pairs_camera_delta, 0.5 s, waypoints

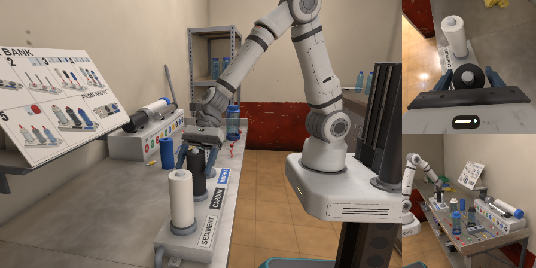R -22 93 635, -29 88 -38, -89 -10 44, 78. Base. Camera 413, -3 -95 -30

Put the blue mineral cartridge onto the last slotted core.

position x=+15 y=-66 z=+54 rotation rx=+0.0 ry=+1.2 rz=+0.5 | base forward=+0 left=+0 turn_left=+0.0
